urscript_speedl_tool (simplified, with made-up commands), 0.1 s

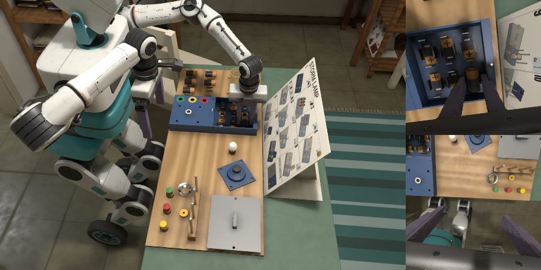R -157 766 712, 0 100 0, -19 0 -98, 128. L 143 1000 906, 0 100 1, 100 0 -10, 34. Base. Camera 1049, -1 77 64, 100 2 0

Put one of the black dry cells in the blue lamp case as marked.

right: speedl(in_tool([0.000, 0.000, 0.000, 0.00, 0.00, 0.00]), a=5)
right: rq_move(0)
left: speedl(in_tool([0.000, 0.000, -0.035, 0.00, 0.00, 0.00]), a=5)
left: rq_move(176)
set_base([0.000, 0.000, 0.00])
